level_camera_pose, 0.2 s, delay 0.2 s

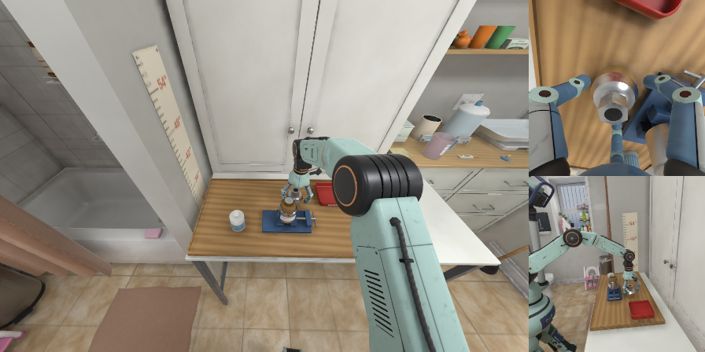R 144 613 523, 1 100 1, -20 1 -98, 85, tips 0 -50 146, 43 26 146, -44 25 146. Base. Camera 1533, 0 69 73, 100 0 0
R536653381501600501480501402085t500500500i500500500m500500500 B500500500

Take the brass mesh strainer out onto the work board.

R535637379501600501481501402084m501500500
